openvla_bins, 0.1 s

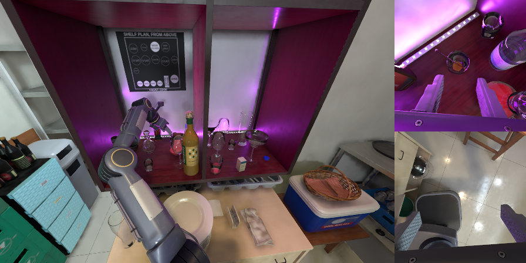R 451 353 59, 15 81 57, 54 41 -73, 110. L -180 -2 821, 34 51 79, 80 28 -53, 45. Base. Head 58 30. Camera 840, 0 -87 -50

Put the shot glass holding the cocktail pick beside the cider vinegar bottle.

128 128 128 128 128 128 255 128 128 128 128 128 128 146 128 128 128 128 128
